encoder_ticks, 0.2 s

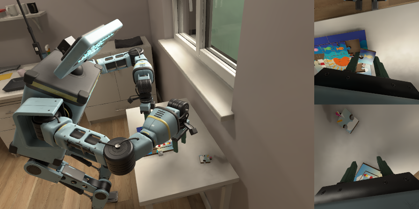R joints 114 34 -80 85 82 -95 89, 588 -196 56, 0 0 -100, -62 -78 0, 59. L joints 129 20 -101 108 -86 78 75, 441 32 53, -2 -4 -100, 21 98 -4, 43. Torso joints 311. Base. Camera 522 -898 743, -2 84 -54, 99 -4 -9
3348,2432,1142,3017,2981,971,3059,59,3516,2281,904,3280,1069,2939,2900,43,311,0,0,2048

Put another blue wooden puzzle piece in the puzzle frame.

3372,2387,1113,2850,2986,996,2750,59,3519,2240,896,3270,1074,2928,3036,36,314,0,0,2048
